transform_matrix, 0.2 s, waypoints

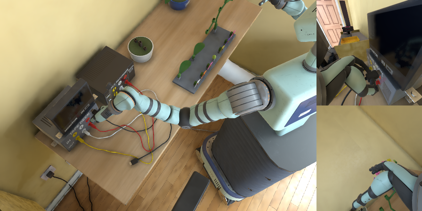R 489 -127 325, 7 99 12, 98 -9 19, 81, tips 13 -10 103, 18 89 104, 3 90 105. L 343 728 140, 57 27 -78, 49 -87 5, 10, tips 15 -22 91, 16 -51 92, 6 -37 53. Base. Camera -211 701 1182, 41 -20 -89, -44 -90 0
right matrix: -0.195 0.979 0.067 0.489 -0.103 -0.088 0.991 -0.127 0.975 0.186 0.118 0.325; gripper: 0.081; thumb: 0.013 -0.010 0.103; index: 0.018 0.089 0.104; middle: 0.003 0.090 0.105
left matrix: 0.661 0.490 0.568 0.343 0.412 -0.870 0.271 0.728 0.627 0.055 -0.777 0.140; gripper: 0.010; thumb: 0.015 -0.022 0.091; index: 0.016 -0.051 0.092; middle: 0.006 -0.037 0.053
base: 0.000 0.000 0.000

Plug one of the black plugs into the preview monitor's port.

right matrix: -0.196 0.978 0.067 0.489 -0.104 -0.088 0.991 -0.127 0.975 0.187 0.119 0.325
left matrix: 0.662 0.489 0.568 0.346 0.410 -0.871 0.272 0.730 0.628 0.054 -0.777 0.139; gripper: 0.007; thumb: 0.013 -0.022 0.089; index: 0.016 -0.046 0.089
